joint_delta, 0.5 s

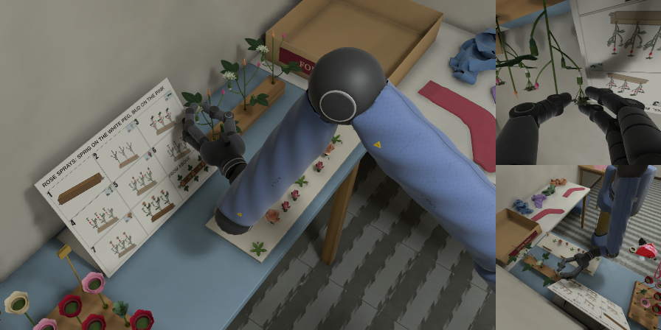R joints -37 145 -27 112 -79 -50 159, 518 -984 209, 13 -99 5, 99 14 9, 17, tips 0 -23 176, 15 21 177, -15 11 178. Torso joints 473. Base. Camera 730 -60 1183, -22 -58 -78, -94 35 0

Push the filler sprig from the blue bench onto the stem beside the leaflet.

R506501498501502500494485t500503499i500497499m500496498 B500500500
